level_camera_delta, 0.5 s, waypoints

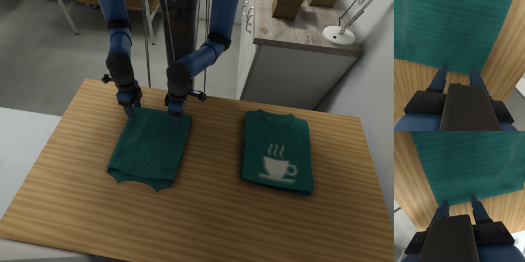R -234 691 500, 1 99 -11, -19 -11 -98, 54. L -55 691 461, -6 99 -10, 19 11 98, 54. Base. Camera 787, 3 86 51, 100 -3 0

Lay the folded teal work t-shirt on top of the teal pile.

R510533549500500504500 L511533550499500496500
